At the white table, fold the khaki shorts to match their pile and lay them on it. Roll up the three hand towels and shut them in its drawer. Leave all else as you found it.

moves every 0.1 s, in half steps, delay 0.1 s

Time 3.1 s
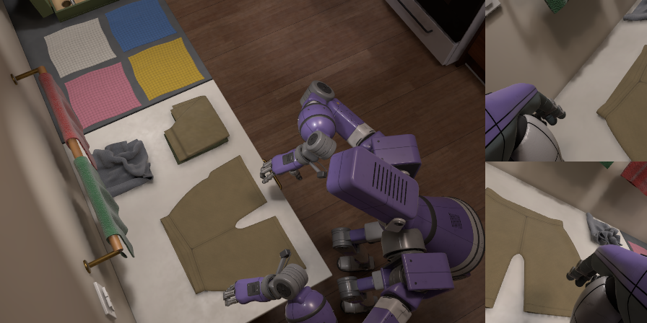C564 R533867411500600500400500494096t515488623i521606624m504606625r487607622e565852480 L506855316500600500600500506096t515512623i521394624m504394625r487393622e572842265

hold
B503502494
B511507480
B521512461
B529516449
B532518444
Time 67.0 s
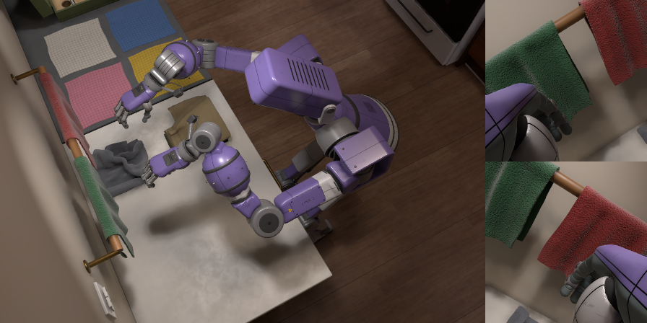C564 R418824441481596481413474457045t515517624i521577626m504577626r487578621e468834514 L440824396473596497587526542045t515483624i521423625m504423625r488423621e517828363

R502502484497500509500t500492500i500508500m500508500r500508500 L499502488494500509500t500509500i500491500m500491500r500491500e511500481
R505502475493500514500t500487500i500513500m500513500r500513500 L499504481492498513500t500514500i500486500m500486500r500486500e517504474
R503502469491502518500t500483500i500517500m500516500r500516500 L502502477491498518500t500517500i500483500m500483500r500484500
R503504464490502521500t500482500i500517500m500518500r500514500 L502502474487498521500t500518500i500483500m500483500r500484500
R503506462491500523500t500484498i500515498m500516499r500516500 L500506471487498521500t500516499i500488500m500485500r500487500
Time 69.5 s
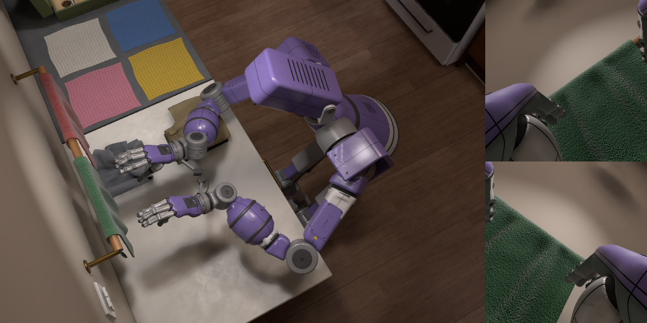C564 R418827396416531456472405485096t515488623i521601626m504607625r487607622e477867489 L437827361416531456528595514096t515512623i521394624m504394625r488393622e545851342

L500500500
hold
hold
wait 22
Re488480511
Re474456522
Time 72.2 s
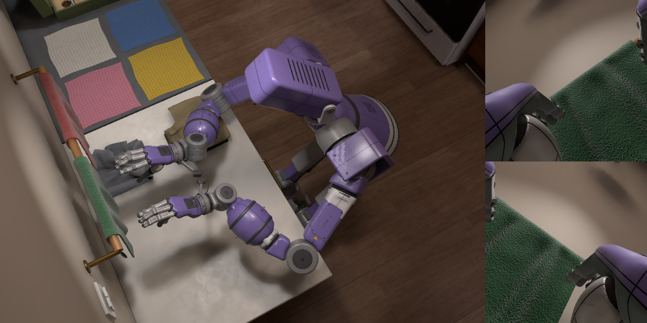C564 R418827396416531456472405486096t515488623i521601626m504607625r487607622e476866490 L437827361416531456527595514096t515512623i521394624m504394625r488393622e545851342

Re467444527
R500500500e468442524
Re470440520
Re474440515
Re477440513
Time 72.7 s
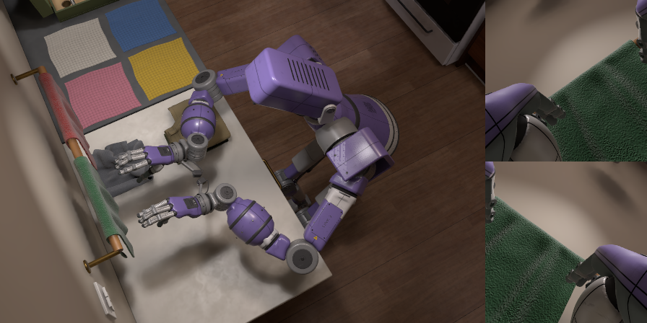C564 R418827396416531456473405486096t515488623i521602626m504607625r487607622e468850495 L437827361416531456527595514096t515512623i521394624m504394625r488393622e545851342

Re482450509
hold
hold
R500500500
hold
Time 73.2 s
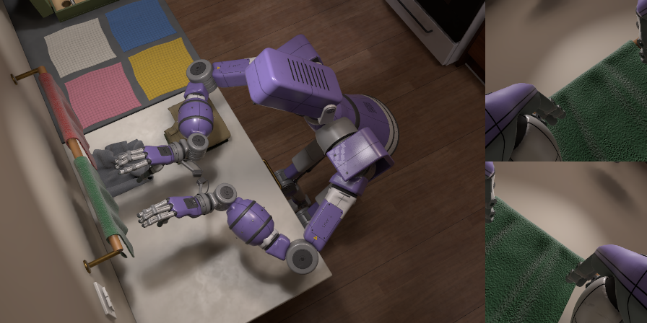C564 R418827396416531456472405486096t515488623i521602625m504607625r487607622e466844497 L437827361415531456527595514096t515512623i521394624m504394625r488393622e545851342

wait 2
R499502498498500504500 L499502498498500504500
R497506495494500509500 L497504495496500508500
R496510491492500513500 L494508492494500513500
R495510489492500517500 L493510490492498517500
R494510487491500518500e503514483 L492512491491500518500
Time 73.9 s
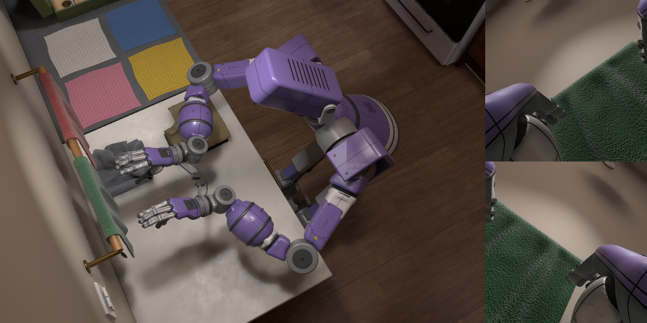C564 R418828395414523455479403490096t515488623i521602625m504607625r487607622e467848494 L436828359414523455520597511096t515512623i521394624m504394625r488393622e545854343

R493512486490500521500e504514478 L490512492489500519500
R494512484488500522500e505518475 L491512489488500522500
R494514484487500521500e505518472 L491514489490500521500
R493514486487500521500 L491514489489500519500
R491510487490500521500 L491510489489500519500
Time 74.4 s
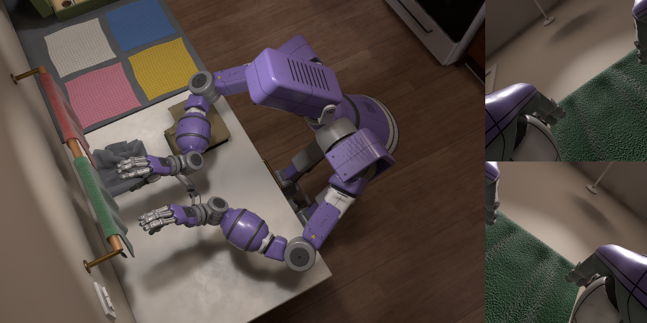C564 R416830391411501454499400500096t515488623i521602625m504607625r487607622e468852488 L433830357411502454501600501096t515512623i521394624m504394625r488393622e544858346

R493512486490500521500 L491512489490498521500
R494512487489500519500 L491512489490500521500
R494510487490500517500 L492510491491500518500
R495508489491502516500 L493508493493498514500
R497506492493502512500 L497506495495498511500
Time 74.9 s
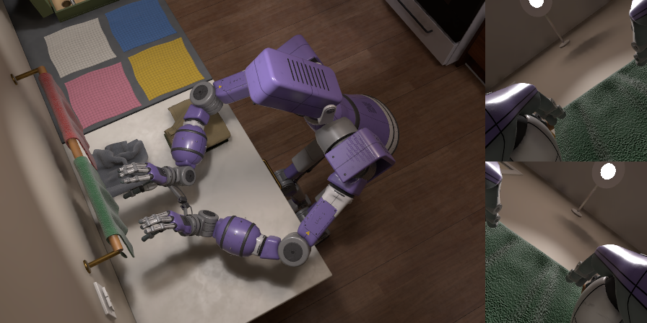C564 R414833388413481454517402509096t515488623i521602625m504607625r487607622e470854479 L431832354413481455484598491096t515512623i521394624m504394625r488393622e539859350

R498504494494502506500 L498504497498498508500
hold
L498500501501498502500
hold
hold
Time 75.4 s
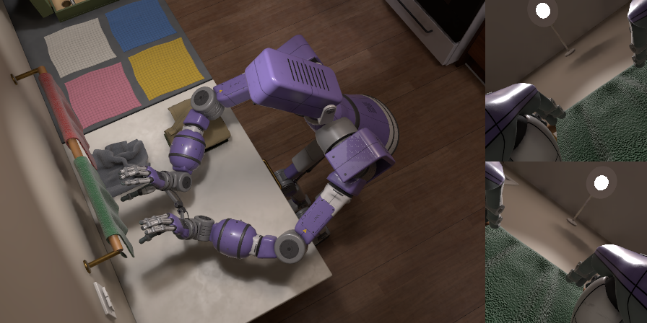C564 R413833387415476454522403511096t515488623i521602625m504607625r487607622e471855476 L431833354413476456479597488096t515512623i521394624m504394625r488393622e538859351

hold
hold
hold
R500500500497502499500
hold
hold
R502500499499502498500
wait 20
R496500493499498498500 L495500496501500502500
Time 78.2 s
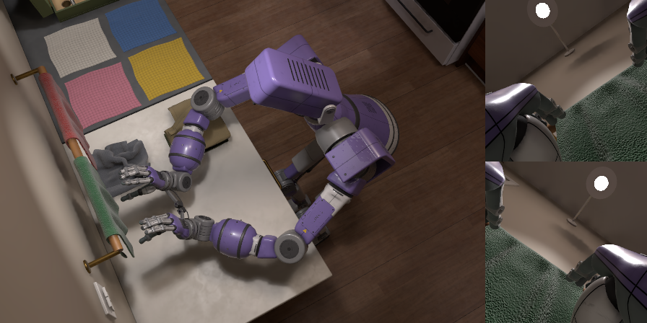C564 R414833387415475454522403511096t515488623i521603625m504607625r487607622e470855476 L431833354414476456480597488096t515512623i521394624m504394625r488393622e538859351

R491500489499496498500 L492500491501504502500
R486500486500494500500 L487500485500506500500
R483500482501492502500 L485500481499510498500
R482500481503490501500 L482500481497510499500
R481500479503490501500 L481500479497508499500
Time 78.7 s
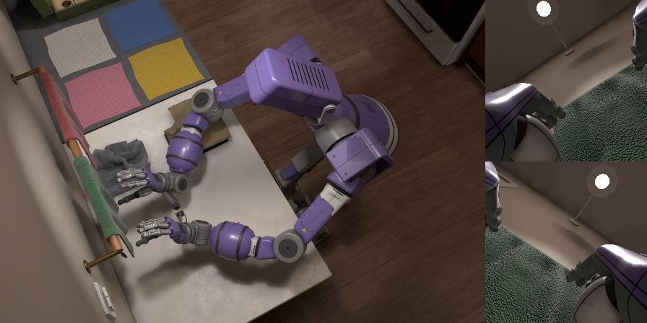C564 R410833382418476448522403511096t515488623i521603625m504607625r487607622e470853472 L427833350411476462479597489096t515512623i521394624m504394625r488393622e536856351

R481500482501492502500 L480500485499508498500
R480500485 L480498485
R481496486502498499500 L478496486
R482488491 L479490487
R486482493 L486484493
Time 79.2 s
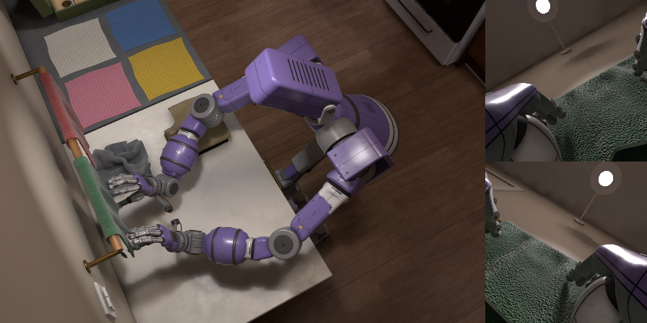C564 R405832378420476444522403511096t515488623i521604625m504607625r487607622e471850466 L422832346409476465479597489096t515512623i521394624m504394625r488393622e532853354

R491478494 L491480494500500500500
R496476498 L495474496
R500474500 L497472499
R500476500 L501476502
R500478500 L501480502
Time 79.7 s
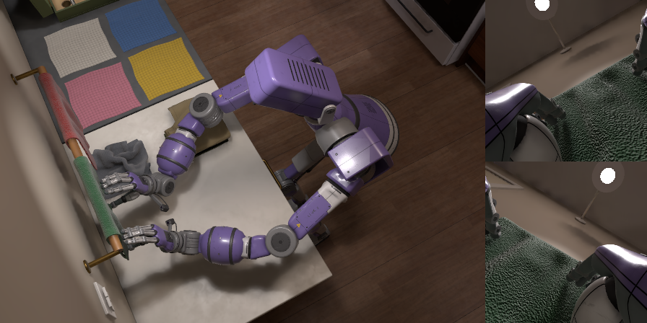C564 R404826377420476444521403511096t515488623i521604625m504607625r487607622e470847466 L420826346409476466479597489096t515512623i521394624m504394625r488393622e531850353

R498484501 L501484497
R500488500 L499488498
R500494500 L500494500
hold
hold
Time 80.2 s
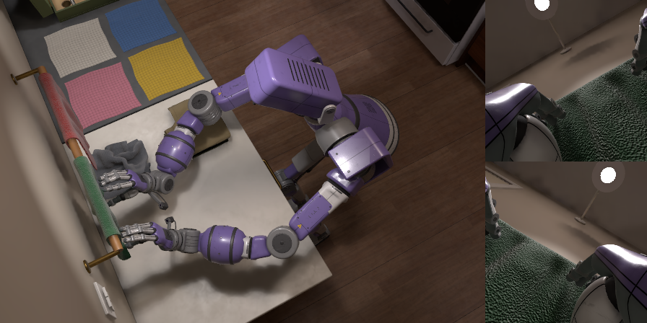C564 R404823377420476445521403511096t515488623i521604625m504607625r487607622e469846467 L420823345409476466479597489096t515512623i521394624m504394625r488393622e531849352

hold
hold
hold
hold
hold
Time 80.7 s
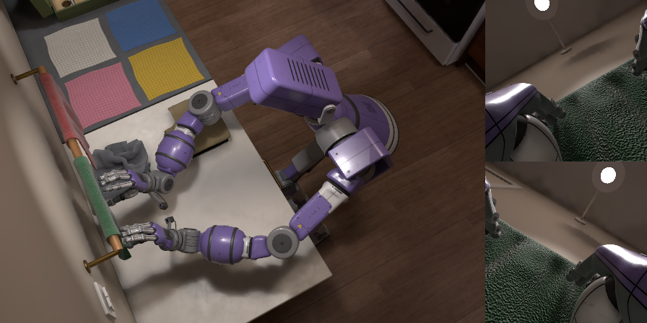C564 R404823377420476445521403511096t515488623i521604625m504607625r487607622e469846467 L420823345409476466479597489096t515512623i521394624m504394625r488393622e531849352

hold
hold
hold
hold
hold
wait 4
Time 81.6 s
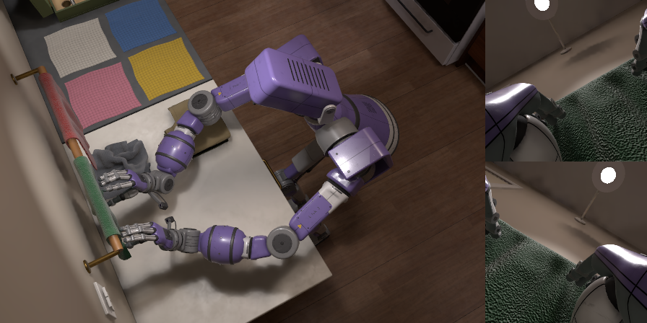C564 R404823377420476444521403511096t515488623i521604625m504607625r487607622e469846467 L420823345409476466479597489096t515512623i521394624m504394625r488393622e531849352

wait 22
R500504500t500510501i500496500m500495500r500495500 L500502500t500490501i500505501m500505500r500505500
R501506502i500496500 L500506500
R503506501t500509501i500497500m500495500r500495500 L501508502t500492501i500505501m500505500r500505500
R501506502t500507501m500495500r500495500 L503506501t500493500i500506500m500505500r500504500e501496497
R501508502t500507500m500495500r500495500 L503506501t500493500m500505500r500505500
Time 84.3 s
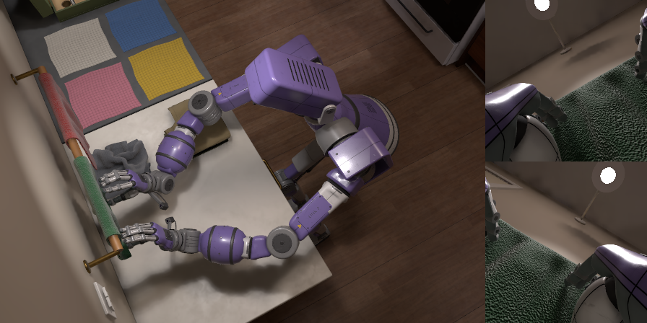C564 R404824377420476445521403511085t515498624i520596627m504601625r487601622e469847467 L420824346409476466479597489088t515503624i521400625m504399625r488399622e532849352

R502508499t500506500m500495500r500495500 L500506500i500504500m500505500
R502506499t500505500i501509498m500495500r500495500 L500508500t500493500i500505500m500505500r500505500
R501506502t500506500m500495500r500495500 L501506502t500493500i500505500m500505500r500505500
R501506502m500495500r500495500 L503506501t500493500i500505500m500505500r500505500
R501506502t500504500i500504499m500495500r500495500 L501506502t500495500i500505500m500505500r500505500
